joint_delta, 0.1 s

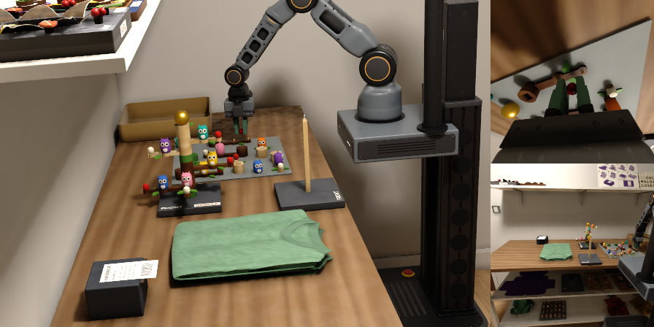R joints 17 39 103 0 37 -98, 499 -136 875, 1 0 -100, -99 17 -1, 16. Torso joints 524. Base. Camera 524 2159 1594, -1 -94 -34, -100 4 -8

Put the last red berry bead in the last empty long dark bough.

R511482541501480442492 B500500500
